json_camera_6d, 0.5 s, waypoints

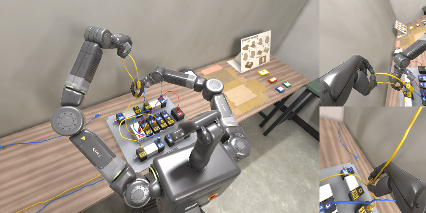R -146 -74 1183, -21 72 66, -91 -39 14, 9, tips 14 33 124, 23 56 125, 6 58 125, -10 43 56, -22 42 51. L -151 -240 876, 4 43 90, -40 83 -38, 0, tips 18 -39 107, 19 -53 109, 6 -45 63, -10 -43 56, -22 -42 51. Base. Camera 1863, 10 -64 -76
{"right": {"position": [-0.146, -0.074, 1.183], "rotation": [-0.358, 0.575, -0.735, -0.910, -0.391, 0.138], "gripper": 0.009, "thumb": [0.014, 0.033, 0.124], "index": [0.023, 0.056, 0.125], "middle": [0.006, 0.058, 0.125], "ring": [-0.010, 0.043, 0.056], "little": [-0.022, 0.042, 0.051]}, "left": {"position": [-0.151, -0.240, 0.876], "rotation": [0.915, 0.344, -0.208, -0.400, 0.835, -0.378], "gripper": 0.000, "thumb": [0.018, -0.039, 0.107], "index": [0.019, -0.053, 0.109], "middle": [0.006, -0.045, 0.063], "ring": [-0.010, -0.043, 0.056], "little": [-0.022, -0.042, 0.051]}, "base": [0.000, 0.000, 0.000]}

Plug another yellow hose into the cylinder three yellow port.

{"right": {"position": [-0.153, -0.028, 1.238], "rotation": [-0.359, 0.575, -0.735, -0.909, -0.393, 0.137], "gripper": 0.000, "thumb": [0.016, 0.047, 0.120], "index": [0.022, 0.049, 0.123], "middle": [0.006, 0.050, 0.122], "ring": [-0.011, 0.044, 0.055], "little": [-0.022, 0.042, 0.051]}, "left": {"position": [-0.176, -0.184, 0.931], "rotation": [0.952, 0.283, -0.120, -0.305, 0.827, -0.472], "gripper": 0.000, "thumb": [0.018, -0.048, 0.102], "index": [0.021, -0.044, 0.103], "middle": [0.006, -0.044, 0.063], "ring": [-0.010, -0.043, 0.055], "little": [-0.022, -0.042, 0.051]}, "base": [0.000, 0.000, 0.000]}
